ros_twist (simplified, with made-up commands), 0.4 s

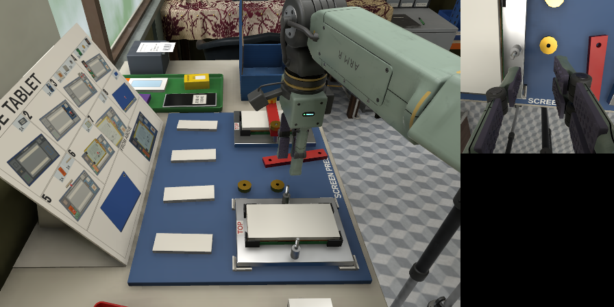R 557 -187 930, 1 0 -100, -18 -98 -1, 37. Camera 792 234 1333, -20 -74 -64, -96 27 -1

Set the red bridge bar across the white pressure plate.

twist: {linear: {x: -0.130, y: -0.164, z: -0.029}, angular: {x: -0.01, y: -0.01, z: 0.16}}
gripper: {position: 0.037}
